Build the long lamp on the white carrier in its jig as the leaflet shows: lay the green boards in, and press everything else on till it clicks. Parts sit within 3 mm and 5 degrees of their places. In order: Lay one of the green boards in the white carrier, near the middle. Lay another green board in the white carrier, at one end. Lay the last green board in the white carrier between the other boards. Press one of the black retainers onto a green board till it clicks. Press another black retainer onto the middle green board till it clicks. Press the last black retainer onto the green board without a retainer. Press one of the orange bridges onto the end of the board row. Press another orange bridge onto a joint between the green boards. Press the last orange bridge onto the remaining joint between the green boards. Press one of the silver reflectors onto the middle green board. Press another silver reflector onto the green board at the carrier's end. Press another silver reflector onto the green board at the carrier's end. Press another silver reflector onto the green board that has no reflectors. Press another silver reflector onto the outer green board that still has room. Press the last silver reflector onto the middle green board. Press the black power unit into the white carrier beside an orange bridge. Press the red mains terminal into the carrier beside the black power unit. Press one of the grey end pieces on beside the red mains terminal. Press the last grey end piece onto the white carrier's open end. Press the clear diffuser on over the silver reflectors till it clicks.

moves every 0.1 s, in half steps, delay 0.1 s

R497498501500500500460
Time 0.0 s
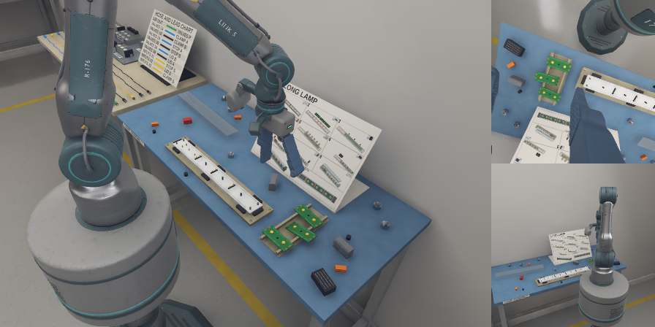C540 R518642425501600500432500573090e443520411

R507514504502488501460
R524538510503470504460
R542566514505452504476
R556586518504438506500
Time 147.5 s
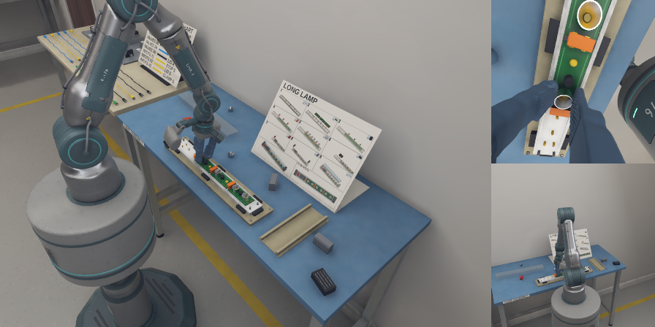C540 R462703500485599501423489437023e433555476

R495502497
R498506499
R500510500
R498514499
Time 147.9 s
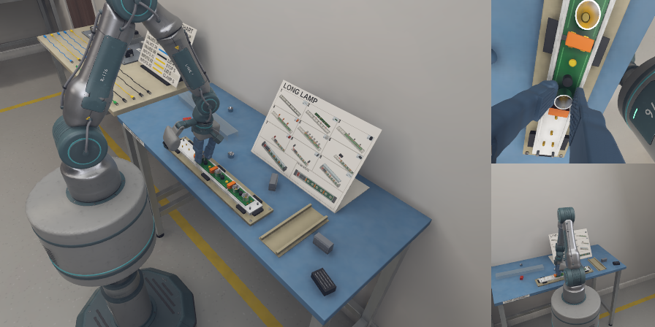C540 R462703500485599502423490437023e433555476

R497514501
hold
R497502501
R497494501
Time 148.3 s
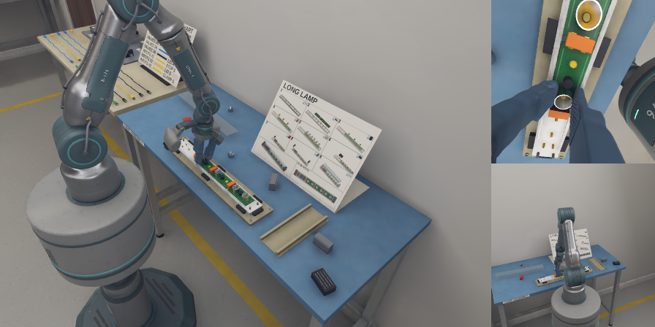C540 R462704500485599502423490437023e434556476

R498492499
hold
hold
hold
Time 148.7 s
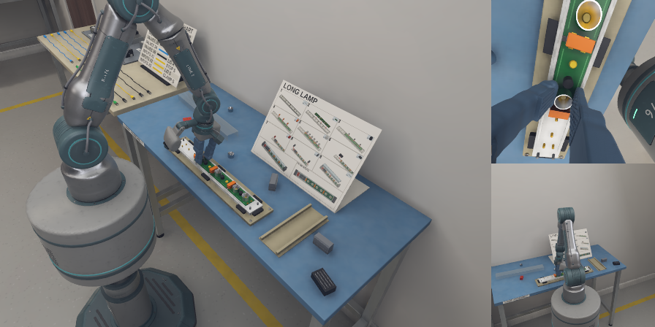C540 R462703500485599501423489437023e433556476

R498498499
R498500499500500500512
hold
hold
hold
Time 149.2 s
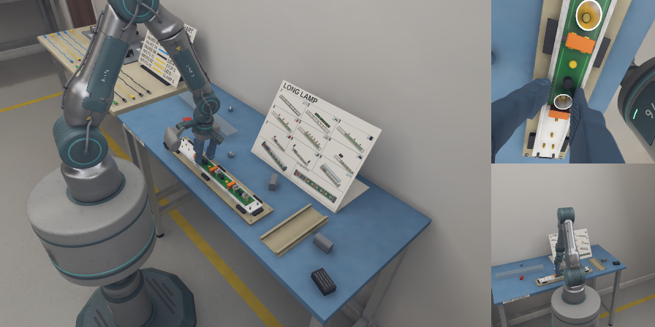C540 R462704500485599501423489437035e434556476

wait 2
R495498497
R494494495
R495478496
R499464502500500500497
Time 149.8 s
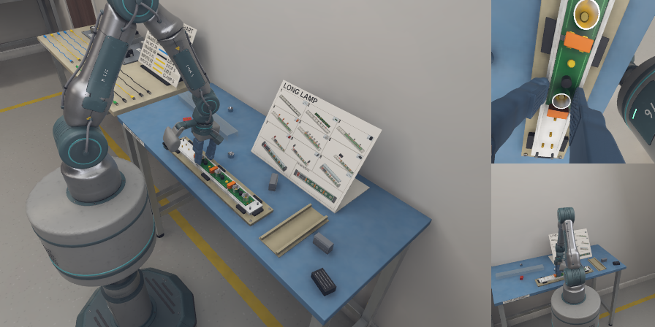C540 R462703499485599501423489437035e433555476

R503464526
R510474556498500499500
R518484587496500498500
R522490606
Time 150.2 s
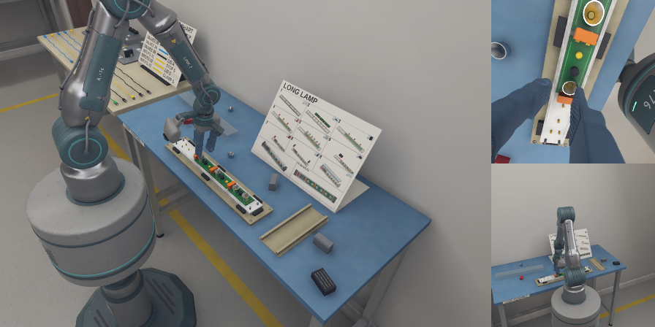C540 R463697505485599501423489437032e429553476

R522494615499498497500
R522496615499498497500
R522500615499500497500
R523502616499500497500
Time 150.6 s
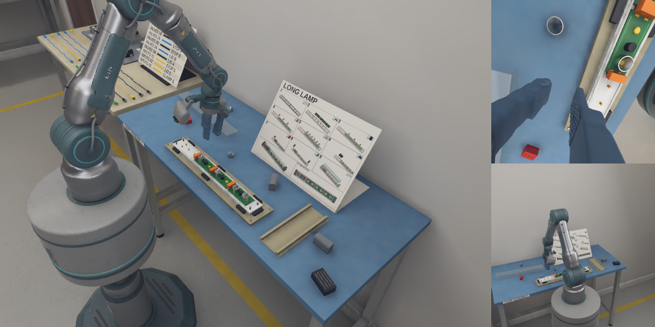C540 R468696529487599498423489437032e431559489

R523502616499500497500
R523504616499500497500
R523506616
R523506616502500496500
